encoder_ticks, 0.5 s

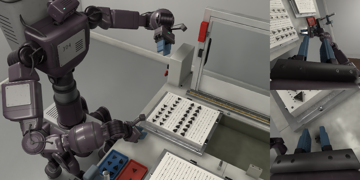R joints 38 40 -37 97 -108 50 -26, 629 -97 9, 34 70 -63, 90 -44 -1, 24. L joints 56 61 -24 114 -85 55 38, 599 144 338, 40 -80 -44, -49 -59 64, 30. Torso joints 260. Camera 1041 -828 1022, -39 64 -66, 85 53 0
2485,2500,1622,3147,814,2621,1757,24,2680,2739,1775,3340,1077,2674,2476,30,260

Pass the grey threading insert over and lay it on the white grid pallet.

2486,2500,1622,3149,814,2622,1759,0,2683,2737,1772,3339,1076,2676,2480,30,260
